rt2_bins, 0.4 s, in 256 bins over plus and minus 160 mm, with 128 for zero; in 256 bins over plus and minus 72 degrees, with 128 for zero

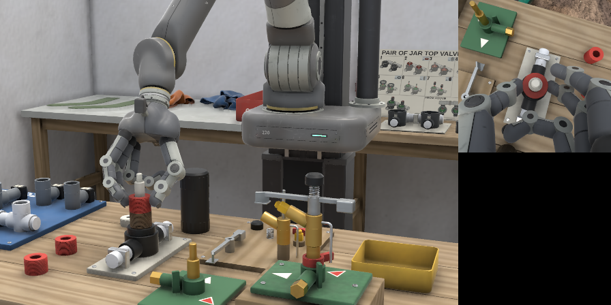R 584 -135 119, 54 10 -84, 19 -98 0, 33, tips 0 -29 176, 30 32 178, 0 28 180, -30 -25 119. Camera 1680 458 456, -91 -35 -21, -36 93 -1

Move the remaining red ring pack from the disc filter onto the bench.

0 128 128 157 128 128 128 223 128 128 128 128 128 128 128 128 128 128 128 128
